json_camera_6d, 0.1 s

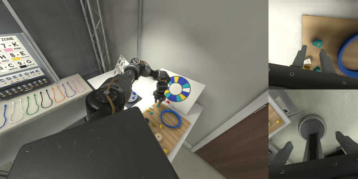R 268 337 206, 0 75 66, 39 61 -69, 110. L 222 128 856, 0 75 66, 54 55 -63, 34. Base. Head 67 41. Camera 721, 0 -75 -66
{"right": {"position": [0.268, 0.337, 0.206], "rotation": [0.921, -0.257, 0.293, 0.389, 0.606, -0.694], "gripper": 0.110}, "left": {"position": [0.222, 0.128, 0.856], "rotation": [0.842, -0.355, 0.407, 0.540, 0.553, -0.635], "gripper": 0.034}, "base": [0.000, 0.000, 0.000], "head": [1.170, 0.718]}

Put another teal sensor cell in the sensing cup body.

{"right": {"position": [0.268, 0.336, 0.206], "rotation": [0.921, -0.257, 0.293, 0.389, 0.606, -0.694], "gripper": 0.110}, "left": {"position": [0.224, 0.137, 0.863], "rotation": [0.842, -0.357, 0.404, 0.540, 0.552, -0.635], "gripper": 0.034}, "base": [0.000, 0.000, 0.000], "head": [1.170, 0.718]}
